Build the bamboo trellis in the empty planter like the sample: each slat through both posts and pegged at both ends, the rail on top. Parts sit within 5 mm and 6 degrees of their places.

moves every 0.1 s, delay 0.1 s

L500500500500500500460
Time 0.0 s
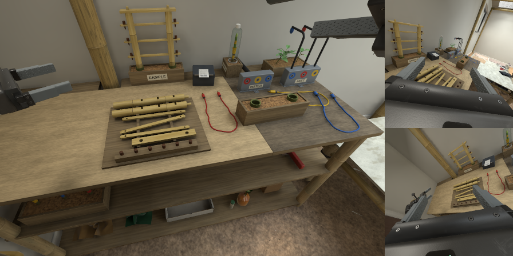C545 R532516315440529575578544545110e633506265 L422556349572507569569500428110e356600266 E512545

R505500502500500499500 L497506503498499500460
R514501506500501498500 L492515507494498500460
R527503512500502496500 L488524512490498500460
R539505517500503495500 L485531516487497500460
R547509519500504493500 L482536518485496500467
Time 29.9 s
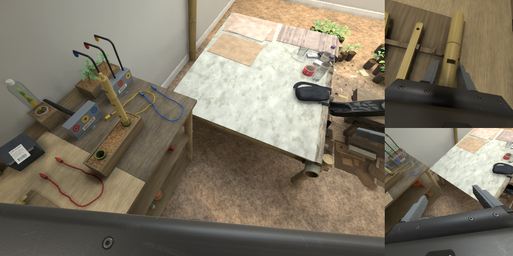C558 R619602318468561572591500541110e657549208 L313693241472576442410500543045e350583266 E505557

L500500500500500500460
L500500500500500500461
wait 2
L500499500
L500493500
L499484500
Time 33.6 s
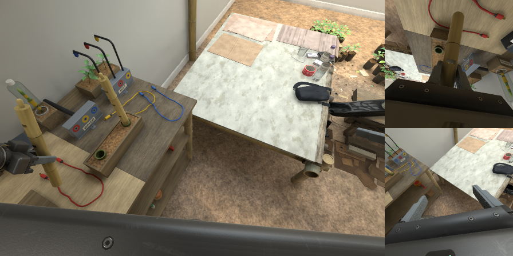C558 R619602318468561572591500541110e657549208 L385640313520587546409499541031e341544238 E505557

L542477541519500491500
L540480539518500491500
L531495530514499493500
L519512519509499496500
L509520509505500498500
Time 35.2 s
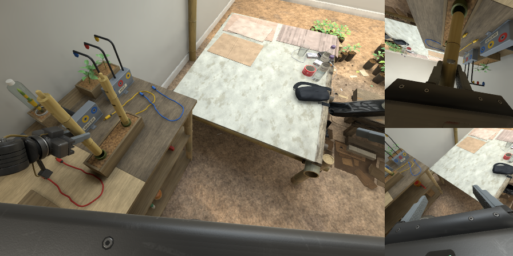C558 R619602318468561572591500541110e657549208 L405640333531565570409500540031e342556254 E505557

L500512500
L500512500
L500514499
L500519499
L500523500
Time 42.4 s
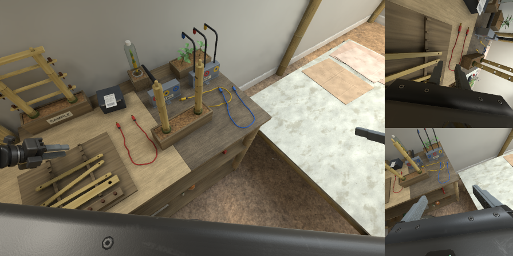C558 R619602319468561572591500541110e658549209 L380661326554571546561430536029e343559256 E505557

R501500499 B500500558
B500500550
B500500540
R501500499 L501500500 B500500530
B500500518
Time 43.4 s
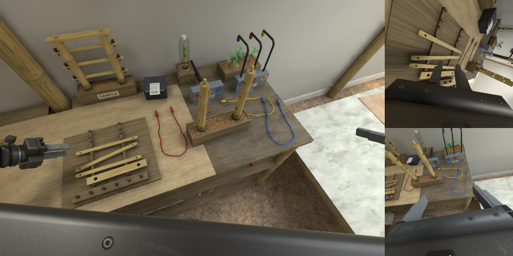C558 R619602318468561572591500541110e657549208 L380661327554571546561430536029e342559256 E505557

hold
L498501501502503501500
L497502501505507503500
L495503502508512505500
L493504503509515506500
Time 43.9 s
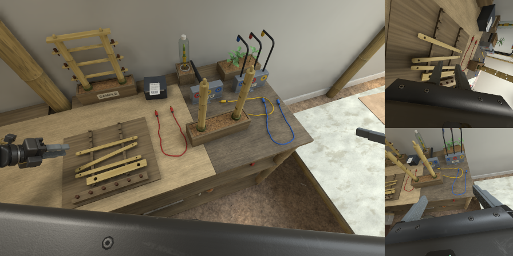C558 R619602318468561572591500541110e657549208 L379662327555570546565430529029e343560257 E505557

L492505503510516506500
L492504503511516506500
L492504503511516506500
L493505503510516506500
L492505503510516506500
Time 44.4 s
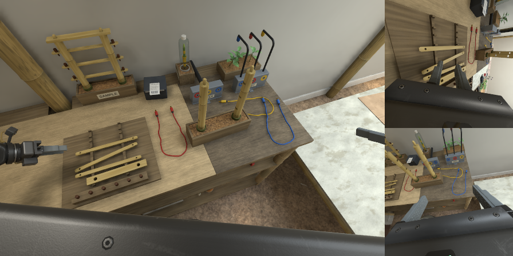C558 R619602318468561572591500541110e657549208 L375664329560568542576436496029e344563260 E505557

L492504503511515506500
L492504503511515506500
L492505503511516507500
L492505503510516507500
L492505502510516506500
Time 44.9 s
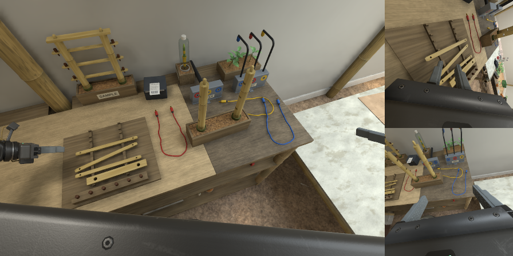C558 R619602318468561572591500541110e657549208 L371667330563567538577449462029e345566264 E505557

L491505502510516506500
L492505503511516506500
L492505503510515506500
L492505503510515506500
L492505502511516507500
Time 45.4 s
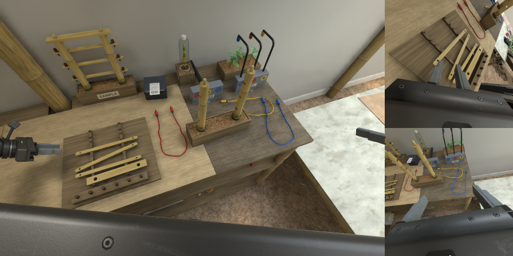C558 R619602318468561572591500541110e657549208 L367669331566568532567466434029e347570269 E505557

L492505502511516507500
L492505503510516506500
L491505502510516506500
L492505503510516506500
L492506503510515506500
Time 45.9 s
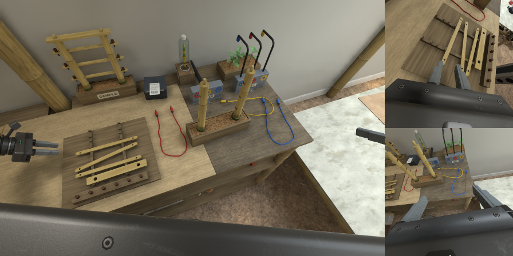C558 R619602318468561572591500541110e657549208 L362672333566570526547488412029e350573275 E505557

L497515504508512505500
L501523503506508504500
L504524502503504502500
L504518501
L503510501
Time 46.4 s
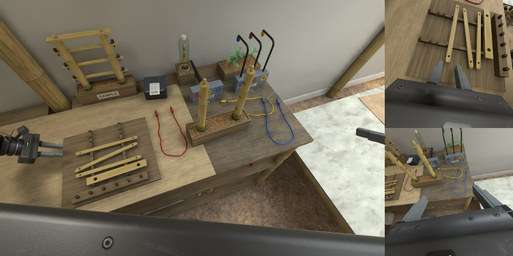C558 R619602318468561572591500541110e657549208 L362681334566572523532500405029e355581280 E505557

hold
hold
hold
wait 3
L505506502
L511513504
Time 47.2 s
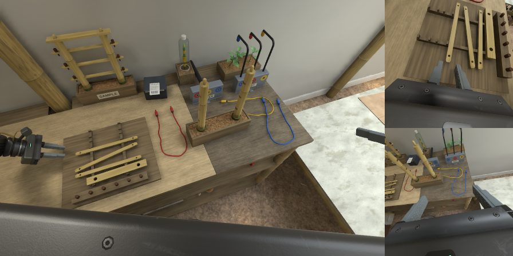C558 R619602318468561572591500541110e657549208 L362682334566572523533500406029e356584281 E505557

L516518505
L517519506
L515517505
L514515505
L512513504
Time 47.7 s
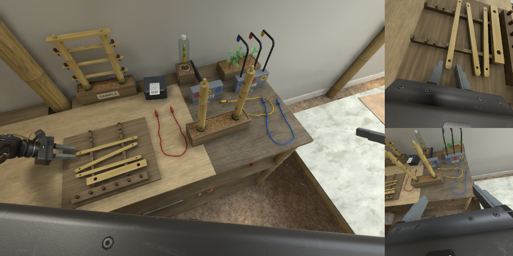C558 R619602318468561572591500541110e657549208 L369690337566572523533500406029e361591283 E505557

L510511503
L506507502
hold
hold
L500500499500500500471
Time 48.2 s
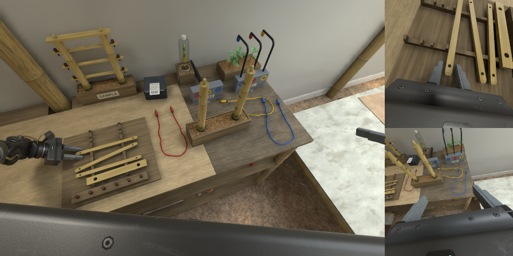C558 R619602318468561572591500541110e657549208 L373695338566572523533500406029e364595285 E505557

hold
hold
hold
hold
hold
L500498500
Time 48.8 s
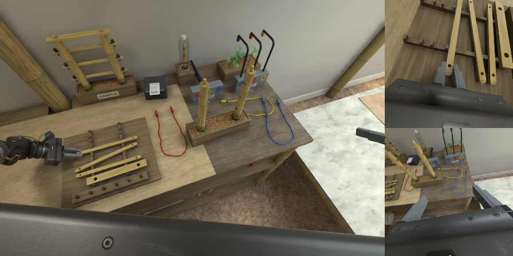C558 R619602318468561572591500541110e657549208 L373695338566572523533500406016e364595285 E505557

L500493500
L500486501
L499478501
L500473500
L500472499
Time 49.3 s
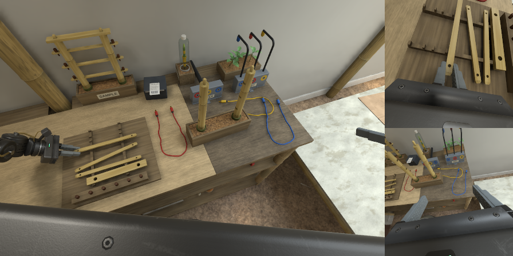C558 R619602318468561572591500541110e657549208 L373688338565572523533500406016e360588284 E505557

L501473499
L500478500
L500485500
L500493500
hold
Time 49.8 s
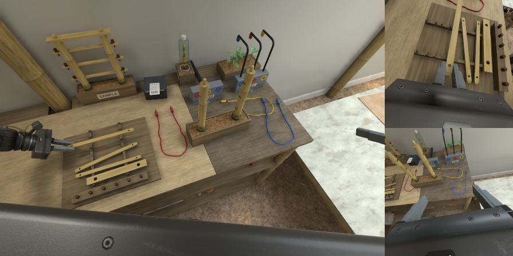C558 R619602318468561572591500541110e657549208 L373678338565572523533500406016e354576282 E505557

L500500500
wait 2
L508497500
L519495500499498499500
L533492499499497498500
L543490498499497498500
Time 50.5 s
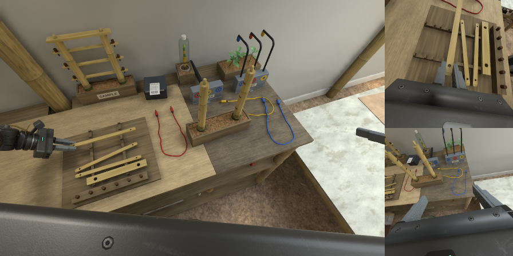C558 R619602318468561572591500541110e658549208 L377677338566572523534499406016e353574282 E505557

L551489498498497498500
L554488498498497498500e499490503
L555488498e501492506
L555487498e502494507
L554488497e503498507
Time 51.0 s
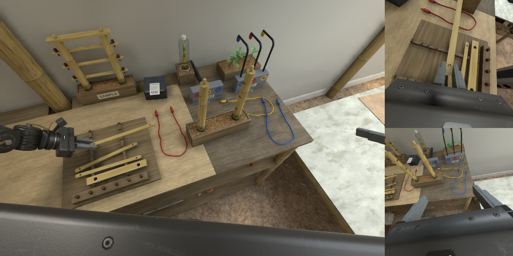C558 R619602318468561572591500541110e657549208 L402671338566571525539496408016e352569282 E505557

L554488498500501501500
L553489498502502502500
L551489499503503502500
L545492502
L538495505501501500500
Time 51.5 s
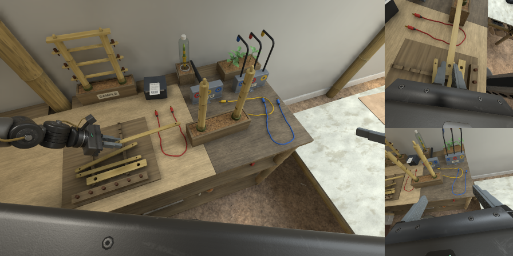C558 R619602318468561572591500541110e657549208 L430665337565572525537499407016e355569288 E505557

L527498506
L517499505
L508499503
hold
hold
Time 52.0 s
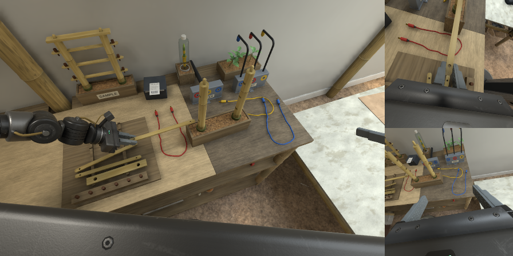C558 R619602318468561572591500541110e657549208 L442664339565572525536500407016e360571294 E505557

L500500500
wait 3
L503500500
L506500501
L510500503
L511500504500500501500
